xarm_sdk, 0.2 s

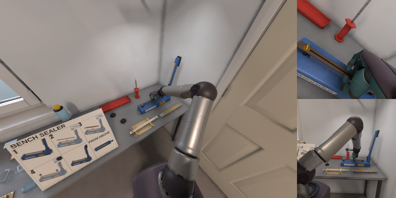R 675 -117 805, 7 2 -100, 96 28 7, 5, tips 18 32 106, 18 59 107, 6 43 72, -10 40 64, -21 39 57. Base. Camera 22 128 1461, 71 -22 -67, -29 -96 0
arm.set_servo_cartesian([675.2, -116.7, 805.4, 176.1, 0.0, 106.4])
arm.set_gripper_position(42)
arm.move_thumb(17.7, 31.7, 105.5)
arm.move_index(18.3, 59.4, 107.3)
arm.move_middle(6.4, 43.4, 71.8)
arm.move_ring(-10.0, 40.2, 63.6)
arm.move_little(-20.9, 39.2, 57.3)
base.move(0.0, 0.0, 0.0)

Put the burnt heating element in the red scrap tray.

arm.set_servo_cartesian([675.1, -116.6, 808.6, 176.2, 0.0, 106.3])
arm.set_gripper_position(0)
arm.move_thumb(17.7, 33.7, 105.5)
arm.move_index(19.3, 54.4, 106.3)
arm.move_middle(6.4, 43.4, 68.8)
arm.move_ring(-10.0, 40.2, 60.6)
arm.move_little(-20.0, 39.1, 55.1)
base.move(-0.1, 0.1, 0.0)
